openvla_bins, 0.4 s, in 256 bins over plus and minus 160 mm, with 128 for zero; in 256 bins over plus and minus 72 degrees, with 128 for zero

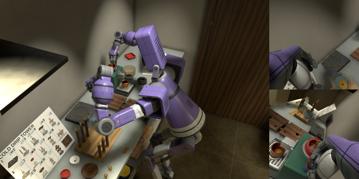R -167 -238 2018, -2 77 63, -47 55 -69, 26, tips 15 27 124, 23 70 125, 6 66 125, -10 40 64. L -240 12 1445, -1 77 64, 85 34 -40, 43, tips 15 -18 124, 24 -75 126, 6 -76 125, -10 -40 66. Base. Camera 1313, 1 -77 -64

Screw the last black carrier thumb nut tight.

128 128 128 128 124 124 75 128 128 129 128 128 129 129 128 129 128 128 128 128 128 128 128 128 128 112 128 128 128 128 128 128 128 128 128 128 128 128 128 128 128
